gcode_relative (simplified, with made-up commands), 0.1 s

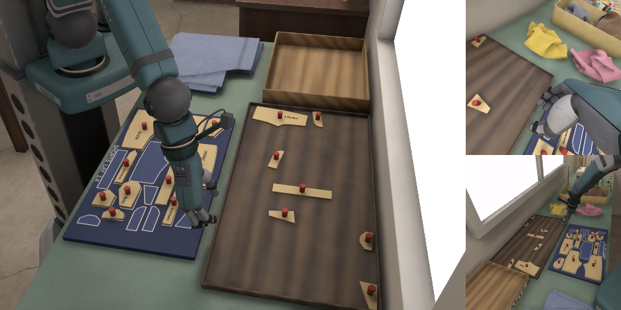R 597 -85 73, 1 49 -87, 49 -76 -42, 35, tips 15 22 125, 24 72 126, 7 72 125. Base. Camera 1023 -493 738, -50 55 -67, 74 67 0

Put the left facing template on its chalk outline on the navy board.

G91 G1 X25.5 Y6.8 Z-0.8 A-1.5 B-2.6 C3.4 S35.1
